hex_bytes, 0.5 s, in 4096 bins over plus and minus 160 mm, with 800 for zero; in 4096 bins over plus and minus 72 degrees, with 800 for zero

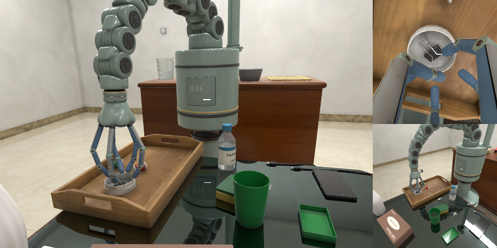R -195 301 606, -3 100 -6, 58 -3 -82, 59, tips 0 16 178, 25 -8 191, 27 37 192, -27 37 192, -26 -8 192. Camera 365, -1 27 96, 100 3 0

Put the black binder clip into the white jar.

7E58096B2800800800ABD800800800800800800800800800800800800800800800
